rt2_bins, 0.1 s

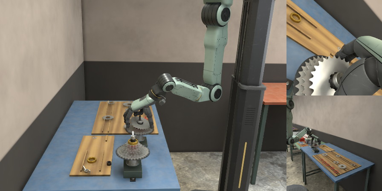R 433 193 126, 1 -13 -99, 100 -1 1, 103, tips 19 -8 149, 31 113 150, 8 115 150, -13 51 70. Base. Camera 297 1452 678, 9 -95 -30, -99 -10 2

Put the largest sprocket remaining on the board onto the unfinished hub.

0 128 128 128 128 128 128 0 128 127 128 128 132 128 128 131 128 128 127 131 128 128 128
